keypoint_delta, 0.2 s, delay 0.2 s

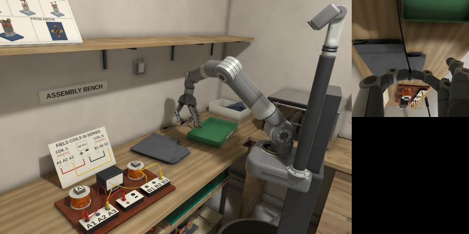R 77 583 1436, -12 94 -31, 85 -7 -53, 4, tips 0 -15 159, 30 97 175, 0 12 160, -30 98 175. Base. Camera 743, 2 36 93, 100 -5 0

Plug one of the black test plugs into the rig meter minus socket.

R488455404535500482533500503t500516489i500499500m500477484r500497501 B500500500
